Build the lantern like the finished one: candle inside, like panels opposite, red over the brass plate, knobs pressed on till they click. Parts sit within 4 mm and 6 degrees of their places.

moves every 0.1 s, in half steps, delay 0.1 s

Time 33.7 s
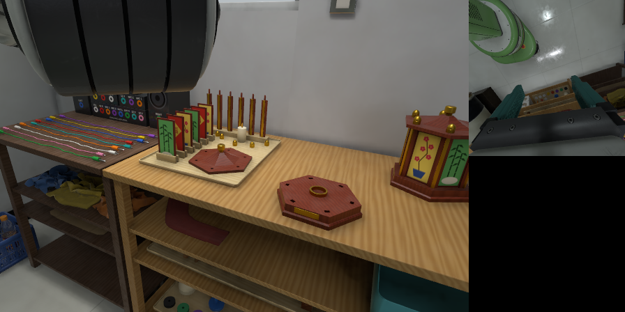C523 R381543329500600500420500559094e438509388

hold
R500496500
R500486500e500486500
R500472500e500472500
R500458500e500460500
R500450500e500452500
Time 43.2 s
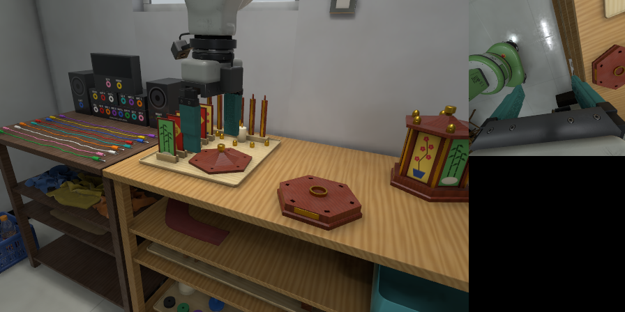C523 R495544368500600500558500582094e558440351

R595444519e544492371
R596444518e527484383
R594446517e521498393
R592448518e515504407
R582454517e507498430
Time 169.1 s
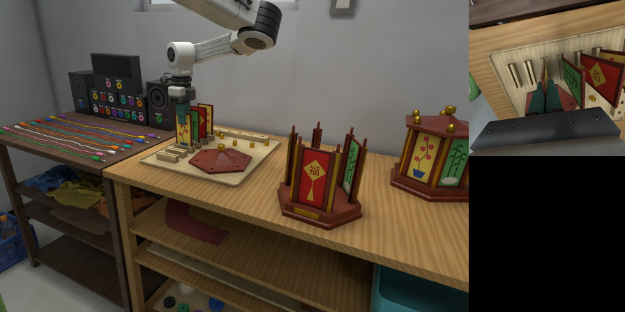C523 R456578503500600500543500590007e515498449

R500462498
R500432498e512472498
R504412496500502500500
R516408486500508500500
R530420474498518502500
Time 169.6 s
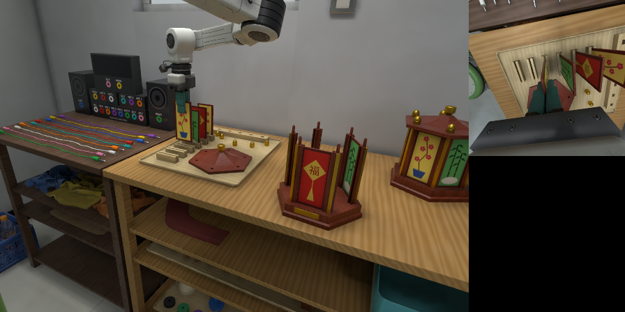C523 R457565503500600501544499590007e518492449

R548438458498528502500
R560452446498534502500
R566460442498538500500e527480400
R568462440498540500500
R568462440498540500500
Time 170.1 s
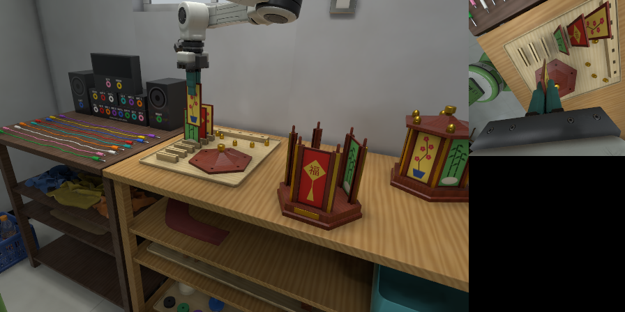C523 R469549491499600500565501576007e525483430

R570462440498540502500
R568462440498538502500
R568460440498538500500
R568462440498540500500e487474400
R568462440498540500500e481476402
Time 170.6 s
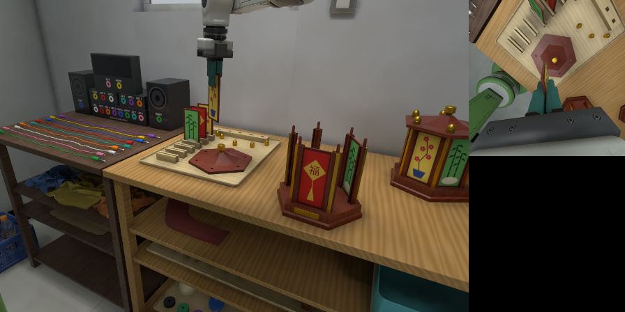C523 R487539475498600499588502548007e526475402

R570462440498540500500e476478410
R570460440498540500500
R568464440498540500500
R568464438496538500500
R570470438496538502500
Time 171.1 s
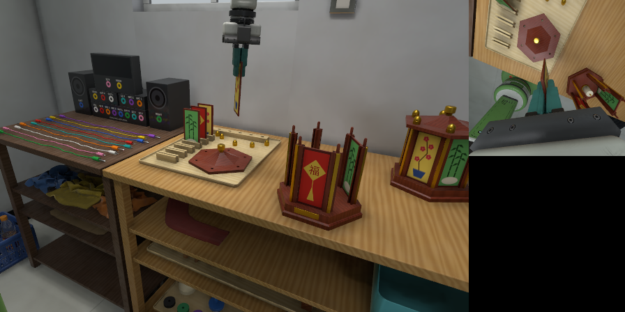C523 R506529459497600499599503512007e520469378

R572478438498540500500
R574486436498540500500
R574490436496538500500
R574490436496538500500
R574490434496540500500e474494464
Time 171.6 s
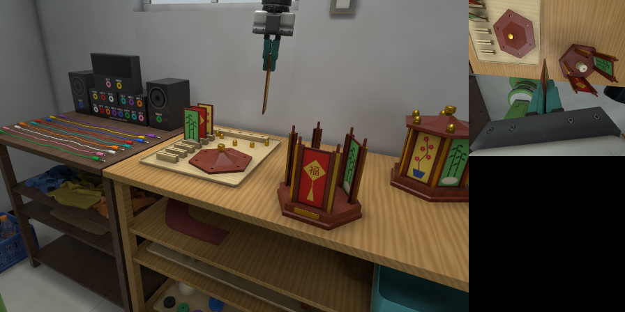C523 R524524442495600498597504477007e511464362

R574490434498540500500e476500470
R574490436498540498500
R574490436496540498500
R574494434496538500500
R574492436496538500500
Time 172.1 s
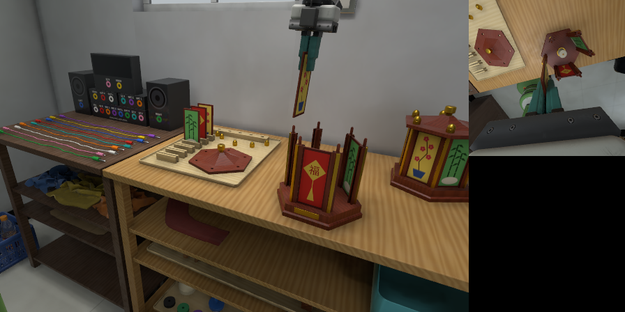C523 R544521424494600497582503443007e505462355

R572490436496540498500
R572490436496540498500
R570494438496536500500
R556508450496530500500
R540520466496522498500
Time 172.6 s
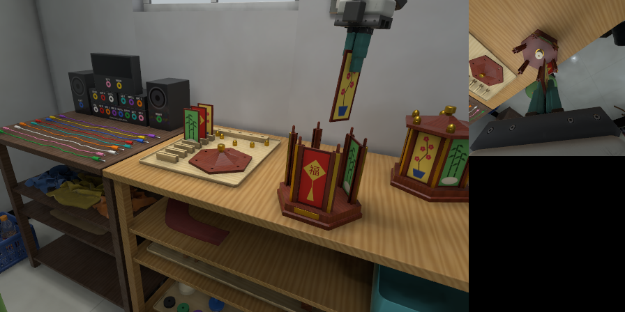C523 R563519407492600496557502418007e505460355

R522526482
R508522494
R502514500500500500500
hold
hold
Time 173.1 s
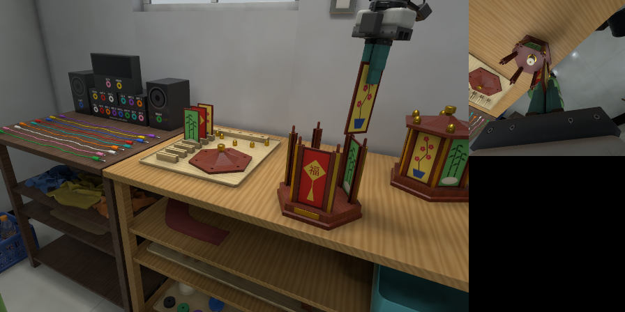C523 R569524402492600495549500413007e506462356

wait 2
R496510502
R494522502
R496530502500502500500
R498530500
R500528500
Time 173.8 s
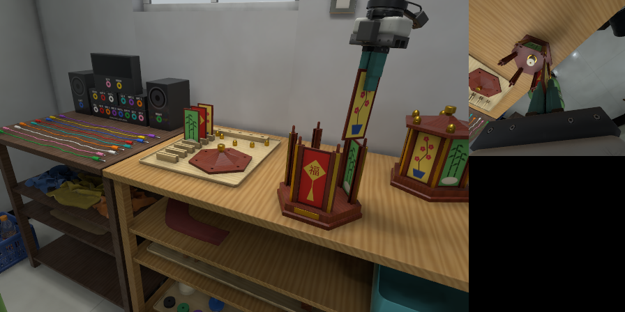C523 R568528402492600496548500412007e506464356

R500524500
R502514502
R502508502
R502508502
R500512500500500498500
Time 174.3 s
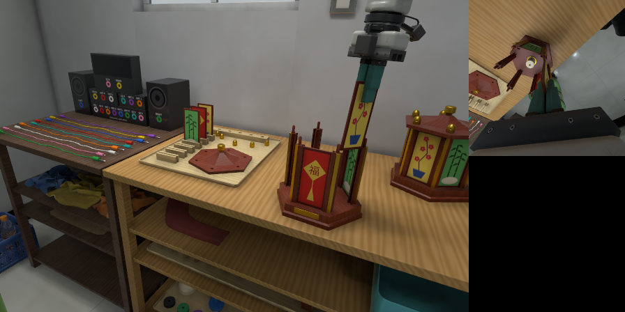C523 R568534403492600496548500412007e506467357

R494514496504500494500
R488518492508500490500
R488520492506500490500
R494524498
R496540500502500496500e492532496
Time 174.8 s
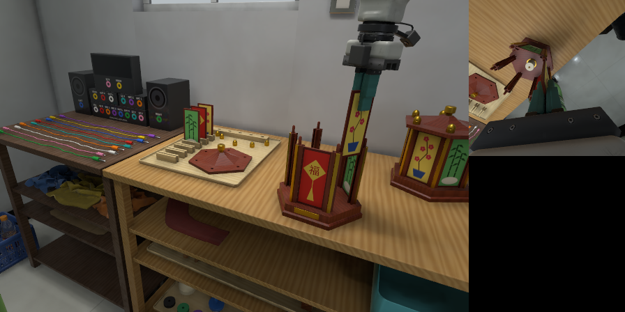C523 R567538401498600499548500412007e502470353

R498562498
R498578498502500498500
R500584500
R498584500
R498580500
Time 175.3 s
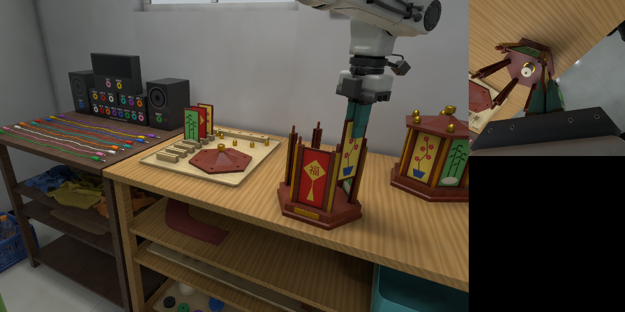C523 R566555401500600500548500412007e501481353

R500566500
R500548500
R500528500
R500516500
hold
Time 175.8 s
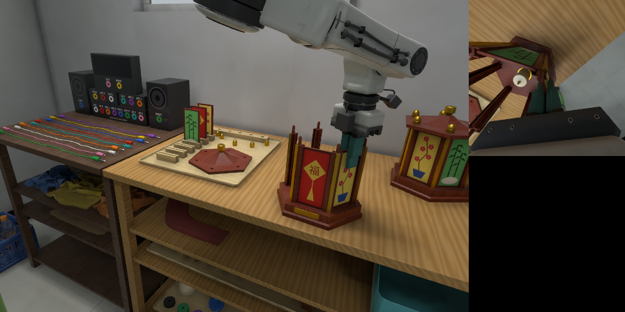C523 R566571401500600500548500412007e501489356

hold
hold
R500502498500500500515
R500500498
hold
R498500500
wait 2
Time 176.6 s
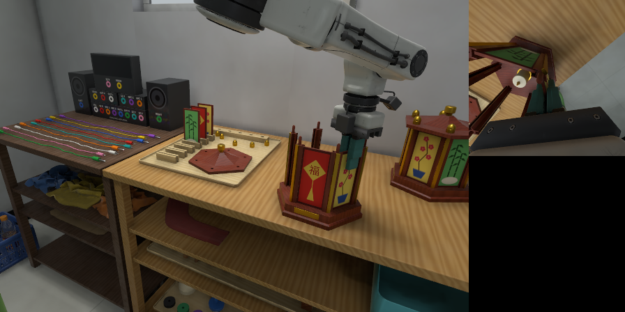C523 R566571401500600500548500412013e501489356

hold
hold
hold
R500484500
R500464500
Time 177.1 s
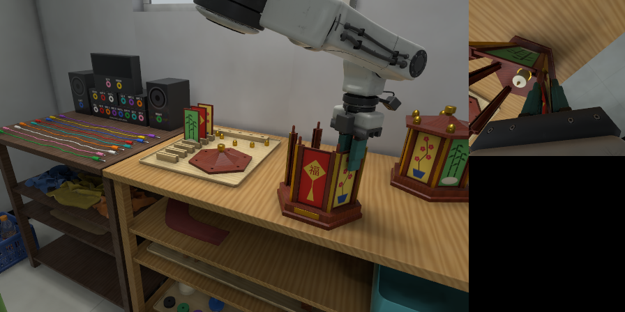C523 R566571401500600500548500412022e501489356

R500434498
R498412502
R492406508500494500500
R484418518500490500500e496464486
R466444536500480500500e496476490
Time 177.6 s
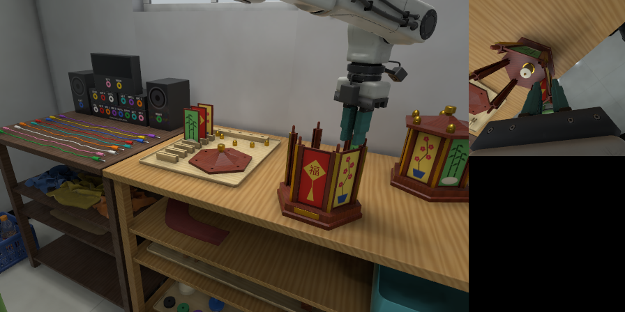C523 R565554402500600500549500413022e501479353

R450470552500472500500
R440486564500464500500
R436494568500462502500
R434496570500462502500
R432496568500462500500
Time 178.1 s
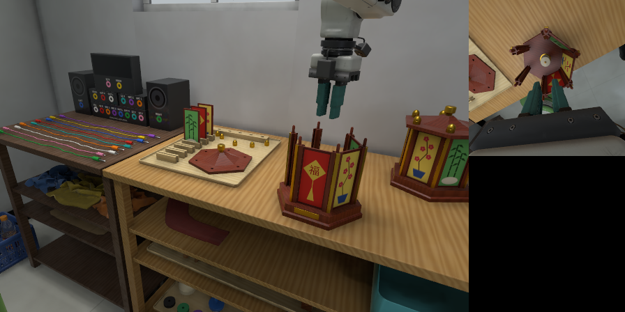C523 R553545416501600500570500429022e501475352

R432496568500462500500
R434496570500462500500e522502526
R434496570500462502500e524506528
R434496570500460502500e528504534
R434496570500460500500e532502544
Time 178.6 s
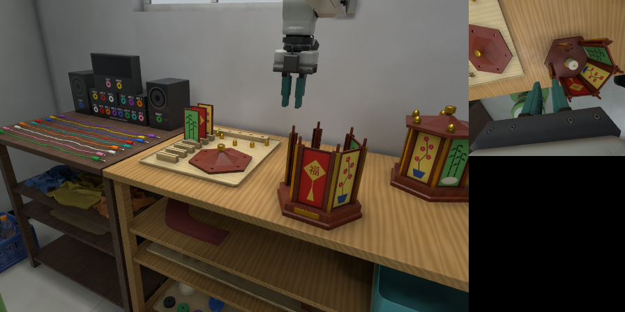C523 R535544434501600500590499457022e506474358

R434494570500462500500
R434496568500462502500
R434498568500462502500
R434502568500462500500
R436508568502462500500
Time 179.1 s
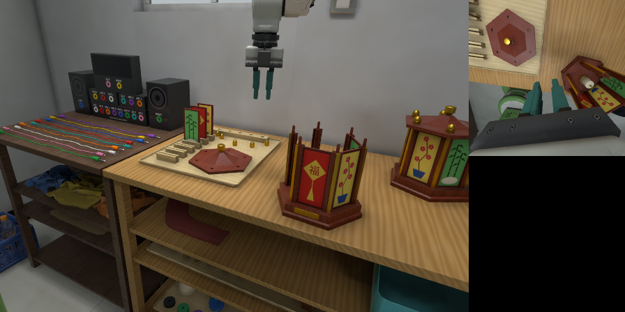C523 R518543453500600500600500492022e515475371

R436518568502462500500
R436524566500462500500e526526582
R436526566500462500500
R438524566500462500500
R436524568500462502500
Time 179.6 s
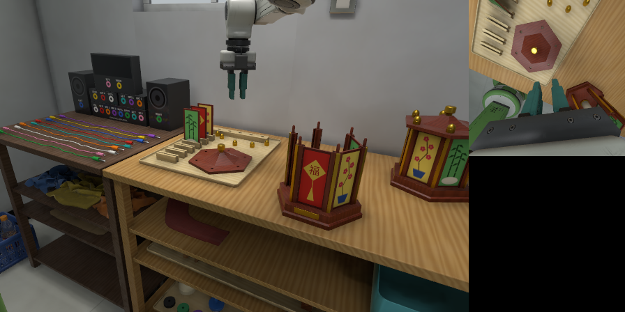C523 R502548471501600500596499527022e523479392

R436526568500462500500
R436526566500462500500
R436524566500462500500e497526598
R436524566502462500500
R436526566502462500500
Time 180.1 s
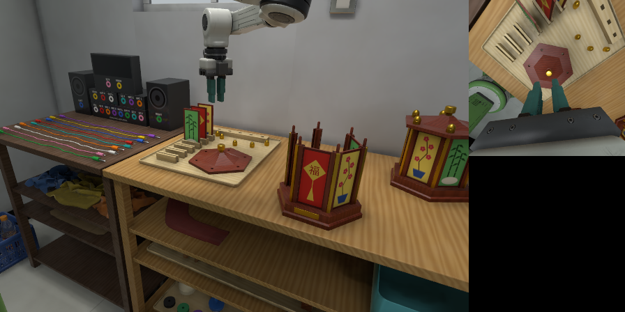C523 R485555489500600500581500558022e526484419

R436526566500460500500
R438524566500462500500
R440524564500464502500
R444522558502466502500
R456516544502474500500
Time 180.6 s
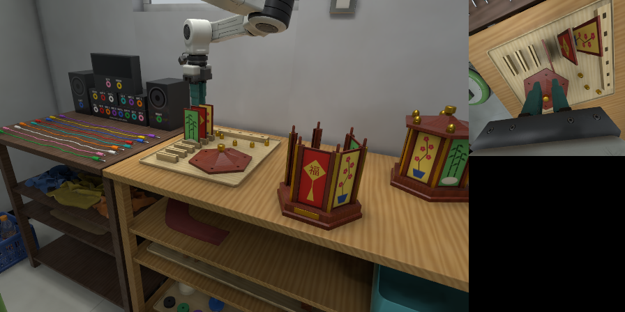C523 R469562507500600500556500583022e520488445

R472510528502482500500
R488504514500492500500
hold
hold
R500500500
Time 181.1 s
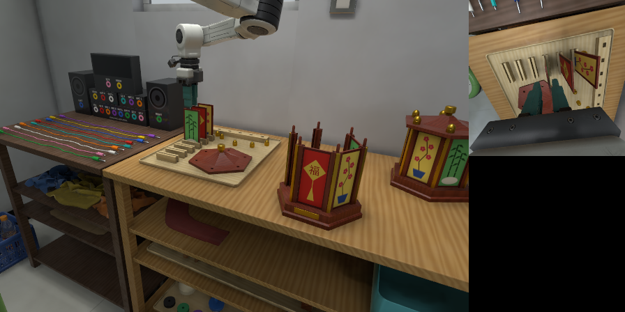C523 R462564514500600500544500590022e516489454

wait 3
R500506500
R500514500
R498528500e494522496
R498538500
R500544500
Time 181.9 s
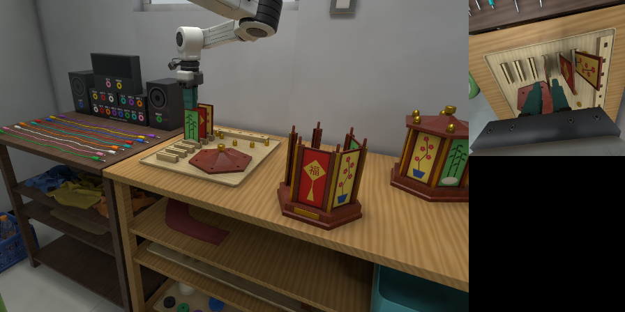C523 R462568514500600500544500590022e516492454

R500542500
R500534500500498500500
R500522500500498500478
R498510500
R500504500
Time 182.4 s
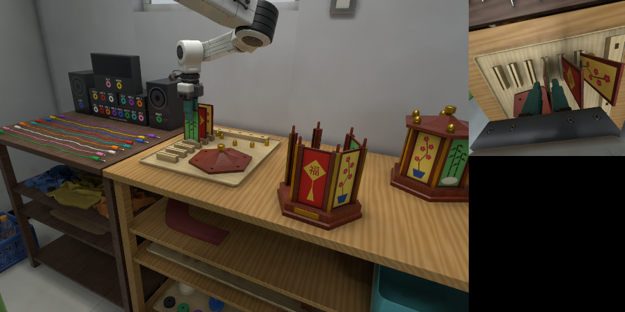C523 R462577514500600500543500590022e514497454

hold
hold
hold
hold
hold
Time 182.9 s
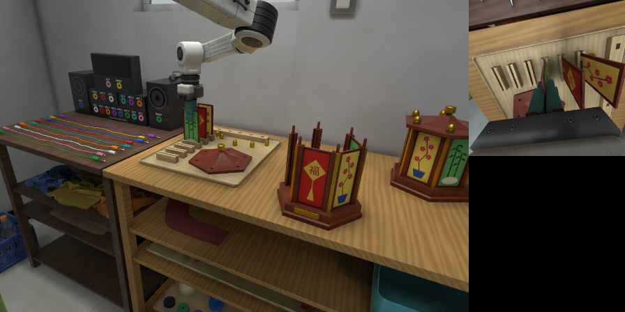C523 R462578514500600500543500590007e514497454

hold
R500484500
R500464500
R500436498
R502414496500502500500
R514412484500506500500e522460482
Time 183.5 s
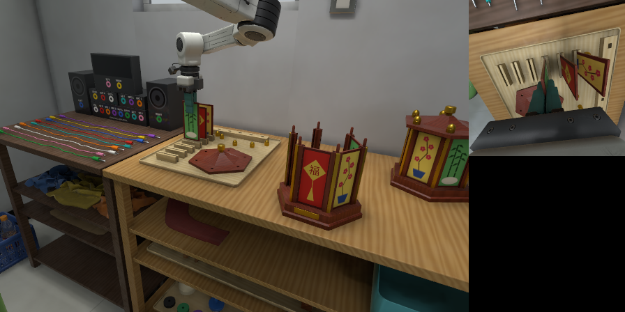C523 R462568514500600500543500590007e515493454

R528424468500512500500
R546444446498518500500
R558458428496524500500
R566468420496528500500
R568472418498530500500
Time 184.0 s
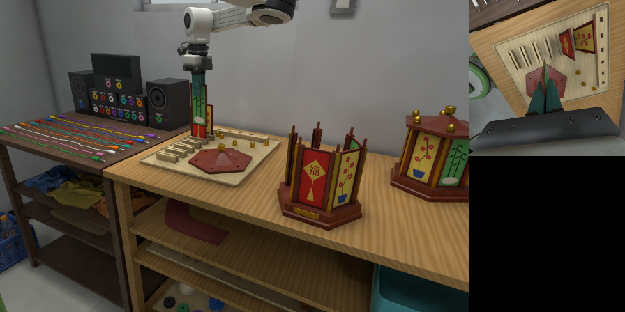C523 R472552501500600499557501582007e523483441

R568472418498530500500e519480384
R568470416496528498500e511480386
R570470418496528498500e503476388
R570472418496528498500
R568472418498530500500
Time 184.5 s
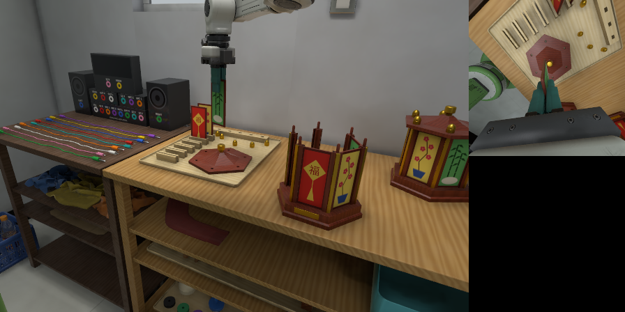C523 R490545479500600497577502564007e527477411

R568472418498530500500
R568470418496528498500
R570470418496528498500
R570470418498528498500
R568472418498530498500e457480408
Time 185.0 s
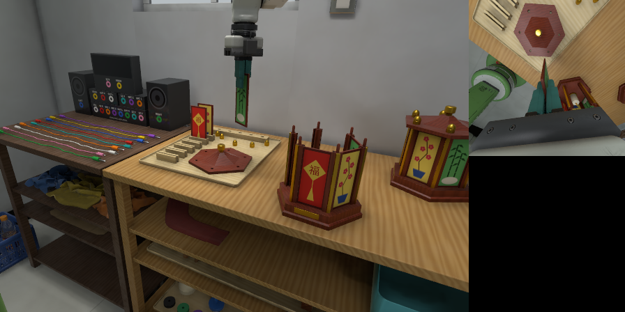C523 R508537457500600495591502542007e521469382

R568472418496528498500
R570472418496528498500
R568472418498528498500
R568470418498528498500
R566472422498528498500
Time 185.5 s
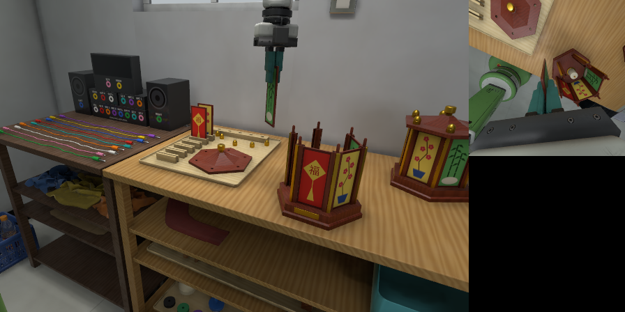C523 R526530435500600493599501517007e509462361

R562474428496526496500
R546480444498520498500
R530486464498512498500
R514494484498506498500
R504498496
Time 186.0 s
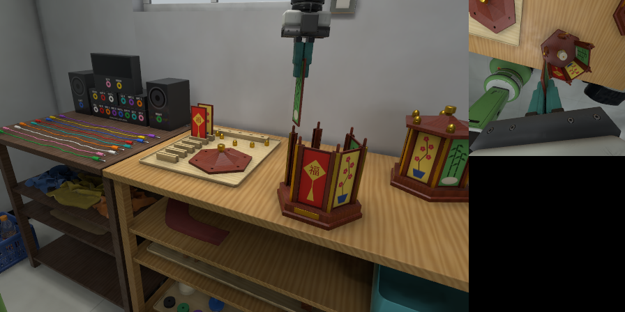C523 R538524420500600491600500499007e502457352

hold
R500500500
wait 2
R500510500
R502522500
R502530500
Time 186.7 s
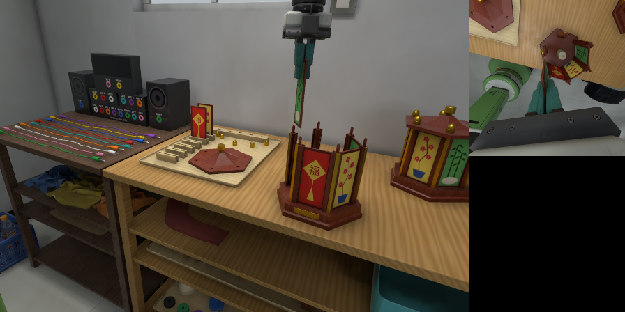C523 R539526420500600491600500498007e502457352

R500530498
R500528498
R500524500
R498516504
R498508504502500500500
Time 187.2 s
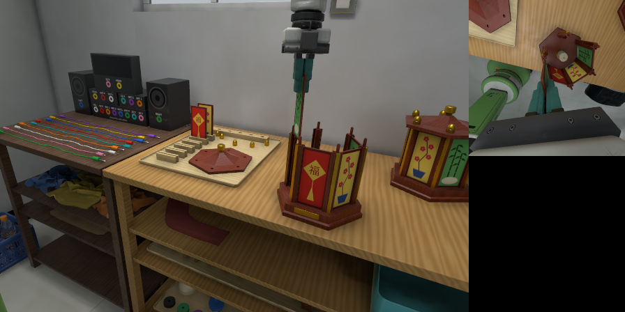C523 R539533420500600491600500498007e502462352

R500508500504500500500
R500510496506500500500
R500514490508500500500
R500518488510500500500e478528480
R500520490508500500500
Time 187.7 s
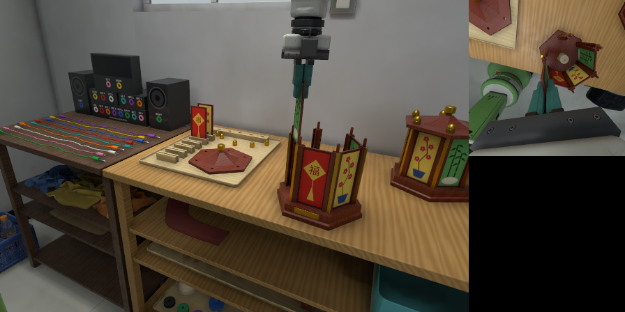C523 R539536419500600496600500498007e500464350

R500524496506500500500
R500542498504500500500
R500562496504500500500
R500576496
R500584498
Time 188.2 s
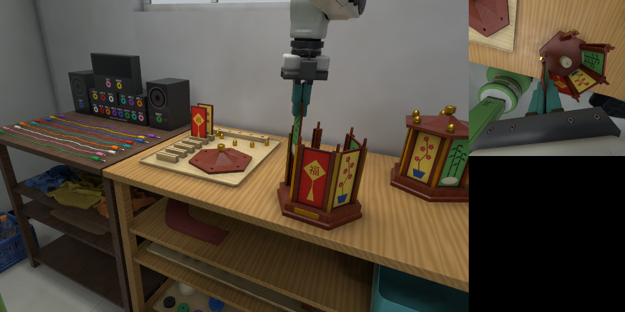C523 R539548418500600501600500498007e497473348

R500586500
R500580500e498548512
R498564500e496542510
R498548500e496532508
R500530500
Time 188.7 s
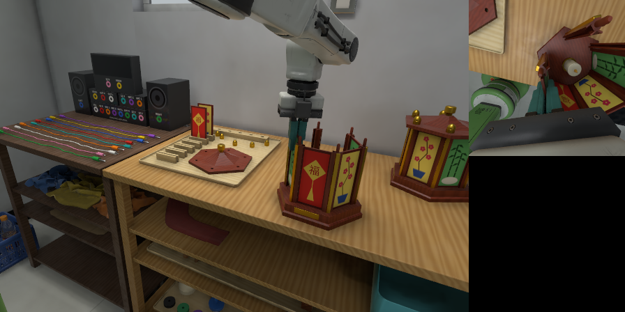C523 R539568418500600501600500498007e496485350

R500516500
hold
hold
R500502500500500500515
R500500500
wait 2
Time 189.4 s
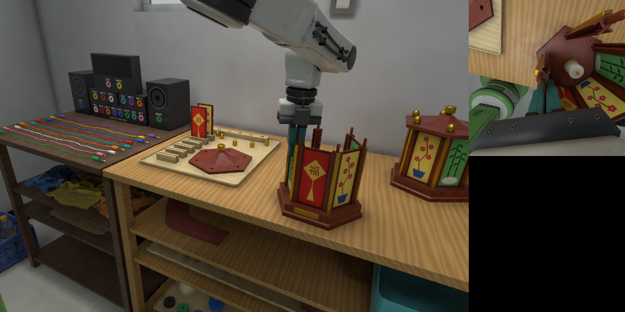C523 R539571418500600501600500498008e496487351

hold
hold
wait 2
R500484500
R500464500
R500436498
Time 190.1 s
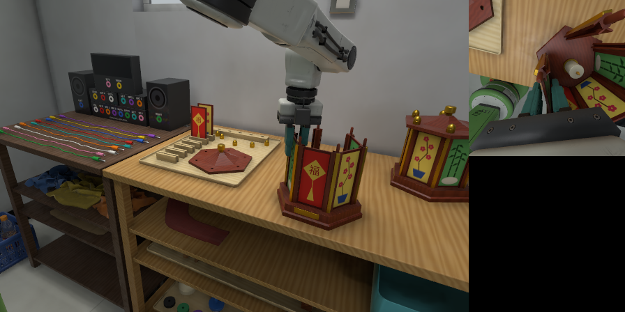C523 R539570418500600501600500498022e496487351

R498416502
R494410508500496500500
R486422520500492500500e510462502
R470452544500486500500
R454482566500482502500
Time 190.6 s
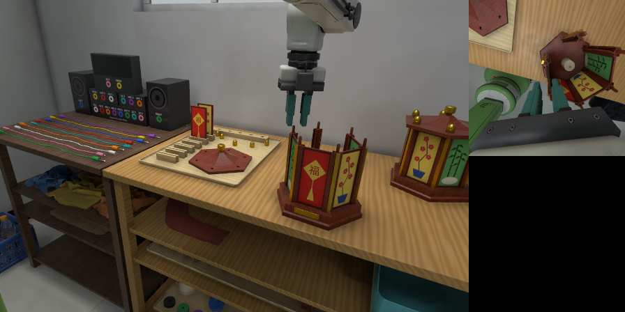C523 R538550420501600501600499501022e497475349

R446504580500476500500
R442512586500474500500
R438516588500472500500
R438516588500472500500e546524568
R438514588500474500500e546526578
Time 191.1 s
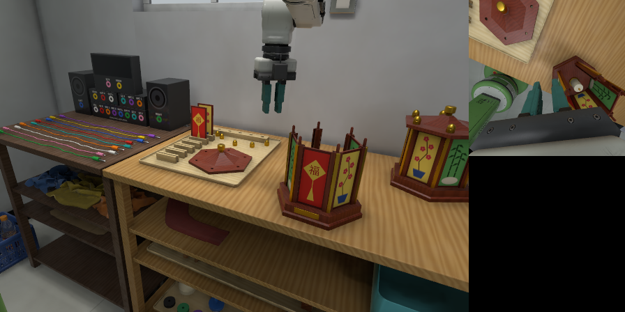C523 R524550440500600501597500522022e508476360

R441514590500474500500e546522584
R439514590500472500500e543526592
R438516588500472500500e539524596
R438516588500474500500e535520602
R440514588500474500500e529520604
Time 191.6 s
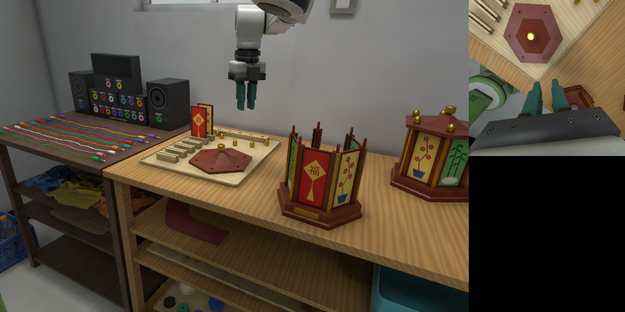C523 R508554464500600500589500546022e520483383

R440514588500474500500e521522608
R440514588500472500500e513522612
R441514590500472500500
R440514588502474500500
R438514588502474500500
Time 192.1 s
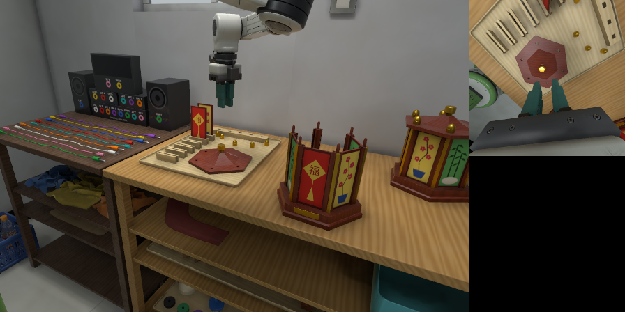C523 R492558488500600500575500566022e525488413

R438514588500472500500
R438516588500472500500
R440516588500474500500
R442514586502474500500e465514596
R446512578502476500500e462514586
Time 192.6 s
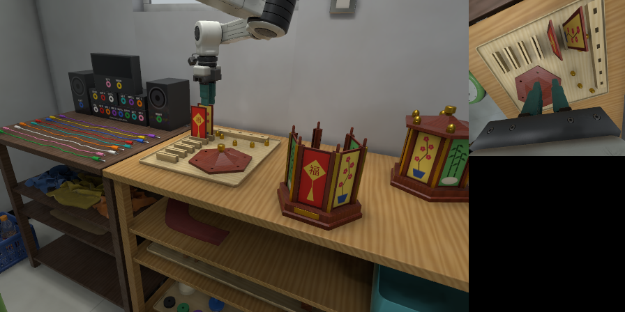C523 R477562511500600499556500583022e520491443

R460508558502482500500
R474504538500488500500
R488502518
hold
R500500500
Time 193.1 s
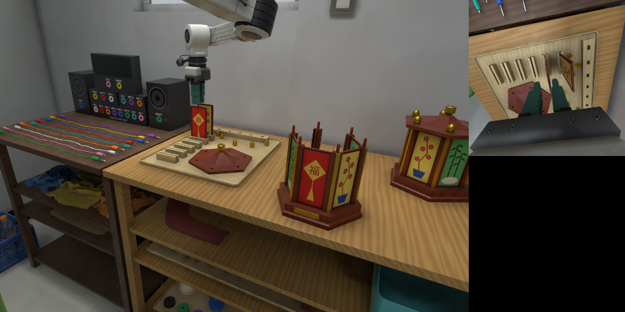C523 R467565525500600499544500590022e513492458

hold
hold
R500506500
R500514500
R500528500
R500538500
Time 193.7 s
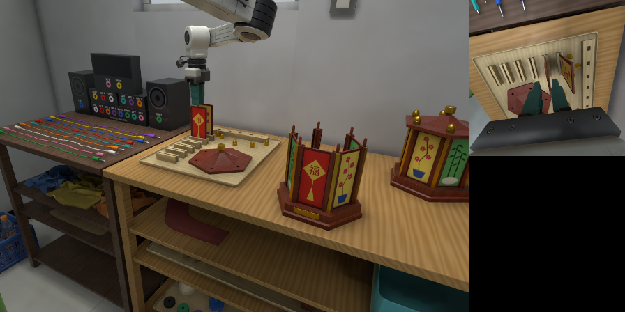C523 R467566525500600500544500590022e513493458

R500544500
R500542500
R500532498
R500520500502498500478
R500510500
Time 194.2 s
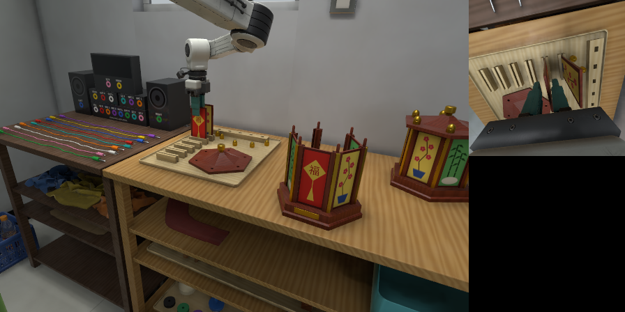C523 R467576525500600500544500590022e511498458

R500506500500500500500
hold
hold
hold
hold
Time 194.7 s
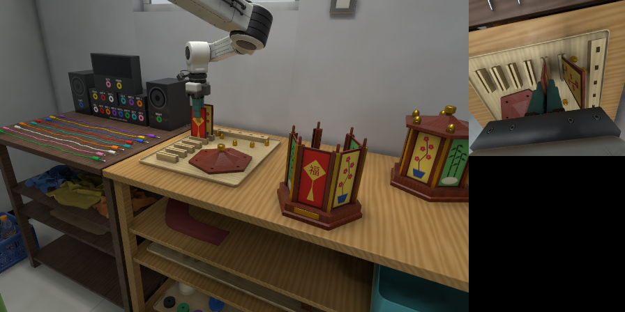C523 R467578525500600500543500590008e511499458

hold
hold
R500484500
R500464500
R502434498
R504414496e518462494
